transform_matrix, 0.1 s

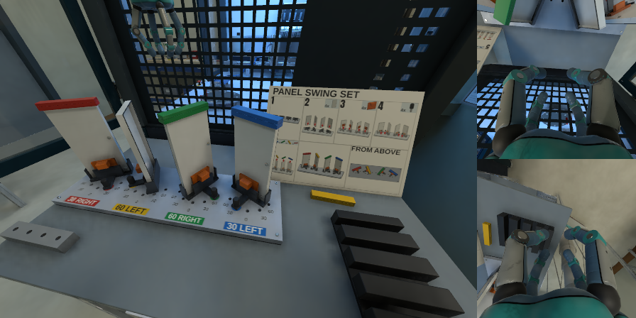R 343 -330 217, 0 0 -100, -98 22 0, 36, tips 0 -24 123, 25 0 123, 0 25 123, -25 0 123. L 510 404 355, 4 0 -100, -90 44 -3, 47, tips 0 30 123, 30 0 123, 0 -30 123, -30 0 123. Base. Head 25 37. Camera 154 37 372, 73 34 -60, 42 -91 0
right matrix: -0.217 -0.976 -0.003 0.343 -0.976 0.217 0.001 -0.330 0.000 0.003 -1.000 0.217; gripper: 0.036; thumb: 0.000 -0.024 0.123; index: 0.025 0.000 0.123; middle: 0.000 0.025 0.123; ring: -0.025 0.000 0.123
left matrix: -0.438 -0.898 0.039 0.510 -0.899 0.438 0.000 0.404 -0.017 -0.035 -0.999 0.355; gripper: 0.047; thumb: 0.000 0.030 0.123; index: 0.030 0.000 0.123; middle: 0.000 -0.030 0.123; ring: -0.030 0.000 0.123
base: 0.000 0.000 0.000
head: 0.437 0.638

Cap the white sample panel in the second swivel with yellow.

right matrix: -0.217 -0.976 -0.003 0.343 -0.976 0.217 0.001 -0.330 0.000 0.003 -1.000 0.216; gripper: 0.037; thumb: 0.000 -0.024 0.122; index: 0.025 0.000 0.124
left matrix: -0.438 -0.898 0.039 0.510 -0.899 0.438 0.001 0.404 -0.018 -0.035 -0.999 0.355; gripper: 0.046
base: 0.002 0.005 -0.114
